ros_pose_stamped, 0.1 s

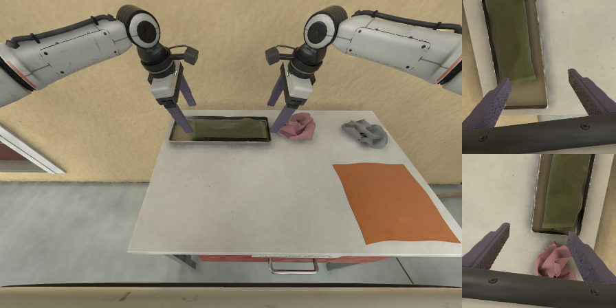R 592 -134 962, 18 18 -97, 98 -2 17, 98. L 590 132 962, 17 -18 -97, -99 -1 -17, 99. Base. Head 0 52. Camera 146 0 1331, 62 0 -79, 0 -100 0
right_pose: {position: {x: 0.5918, y: -0.1337, z: 0.9616}, orientation: {x: -0.703, y: -0.699, z: -0.127, w: 0.002}}
right_gripper: {position: 0.0982}
left_pose: {position: {x: 0.5901, y: 0.1322, z: 0.9623}, orientation: {x: 0.700, y: -0.703, z: 0.123, w: 0.002}}
left_gripper: {position: 0.0986}
base: {forward: 0.0000, left: 0.0000, turn_left: 0.000}
head: {pan: 0.002, tilt: 0.907}

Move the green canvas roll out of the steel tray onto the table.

right_pose: {position: {x: 0.5940, y: -0.1328, z: 0.9609}, orientation: {x: -0.703, y: -0.699, z: -0.127, w: 0.002}}
left_pose: {position: {x: 0.5923, y: 0.1323, z: 0.9615}, orientation: {x: 0.700, y: -0.703, z: 0.123, w: 0.001}}
head: {pan: 0.002, tilt: 0.908}
